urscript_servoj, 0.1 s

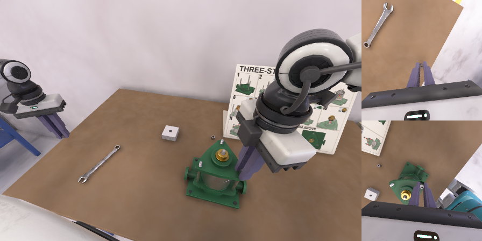R joints 126 20 -112 112 -60 72 140, 361 -49 157, 0 0 -100, -87 -50 0, 12. L joints 97 96 -99 89 89 -88 33, 336 603 54, 0 0 -100, -64 77 0, 12. Torso joints 354. Base. Head 21 43. Camera 148 30 479, 69 26 -68, 36 -93 0
servoj([2.2067, 0.3524, -1.9567, 1.9484, -1.0423, 1.2527, 2.4440]) # right
rq_move(231) # right
servoj([1.6858, 1.6681, -1.7228, 1.5608, 1.5615, -1.5325, 0.5831]) # left
rq_move(231) # left
set_torso([0.354])
set_base([0.000, 0.000, 0.0000])
set_head([0.3656, 0.7430])

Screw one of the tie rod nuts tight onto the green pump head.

servoj([2.2332, 0.3437, -1.9847, 1.9500, -1.0207, 1.2277, 2.6413]) # right
rq_move(201) # right
rq_move(254) # left
set_base([0.000, 0.000, 0.0001])
